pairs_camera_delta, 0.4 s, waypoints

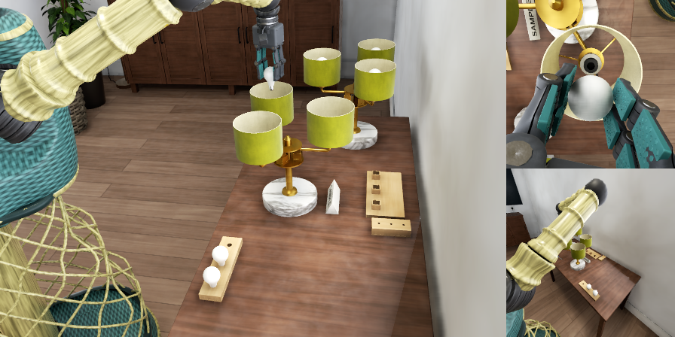R 54 -298 1459, 8 84 53, -86 -21 46, 42. Base. Camera 937, -7 -84 -53

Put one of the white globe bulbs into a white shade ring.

position x=+4 y=+49 z=+30 rotation rx=+0.6 ry=-0.3 rz=+0.4 grip=-2 | base forward=+0 left=+0 turn_left=+0.0
